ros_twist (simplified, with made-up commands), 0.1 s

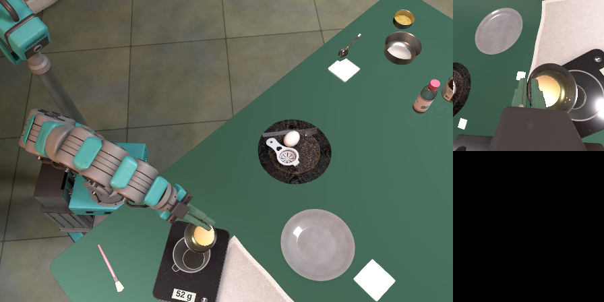R 466 -287 899, 64 -16 -75, -58 -74 -34, 5. Camera 570 -624 1945, -6 46 -89, 100 5 -4

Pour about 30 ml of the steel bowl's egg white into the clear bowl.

twist: {linear: {x: -0.005, y: -0.012, z: 0.016}, angular: {x: 0.27, y: -0.22, z: -0.11}}
gripper: {position: 0.000}
